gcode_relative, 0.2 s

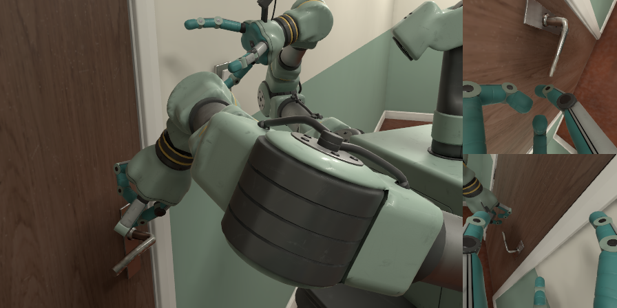R 255 -355 1327, 95 14 -29, 14 -99 -1, 142, tips 0 -82 147, 71 41 147, -71 41 147. L 452 -200 1116, 40 -46 -79, -90 -5 -42, 9, tips 0 0 147, 17 -9 108, -16 -9 109. Camera 524 440 1433, -33 -89 -32, -93 36 -2

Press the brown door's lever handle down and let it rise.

T2 G91 G1 X8.8 Y-15.4 Z-14.2 A-0.4 B-1.8 C0.8 S9.4
